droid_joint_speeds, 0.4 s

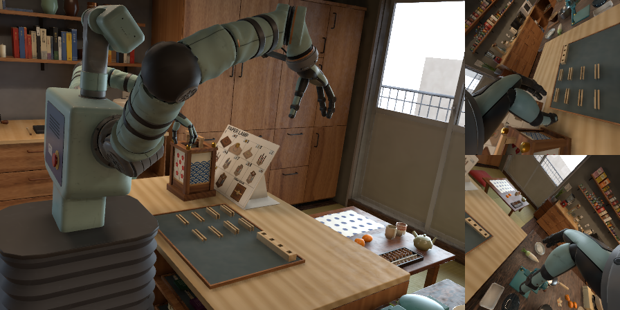R joints 36 129 -8 104 145 -81 41, 379 -407 525, 0 0 -100, 100 0 0, 81, tips 13 -10 103, 18 89 104, 3 89 105. L joints 69 99 -66 124 114 -51 13, 417 284 283, -1 1 -100, -75 67 1, 40, tips 12 -13 105, 18 -66 106, 4 -66 105. Torso joints 305. Base. Camera -251 -1069 664, 53 80 -27, 84 -53 8

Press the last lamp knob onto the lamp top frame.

done
